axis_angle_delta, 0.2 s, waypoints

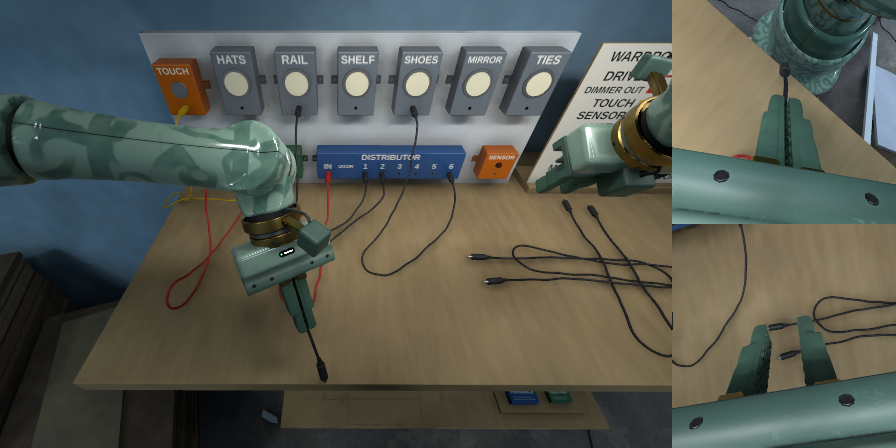R 503 -314 204, 52 1 -85, 0 -100 -1, 24. L 351 43 97, -44 -23 -87, -48 88 1, 2. Base. Head 0 45. Camera 158 0 469, 71 0 -71, 0 -100 0

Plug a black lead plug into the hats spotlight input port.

right position: 0.0 0.0 0.0
left position: 0.8 -3.8 -0.1; rotation: -0.03 -0.03 1.00 16.5; gripper: 0.0
base: 0.0 0.0 0.0
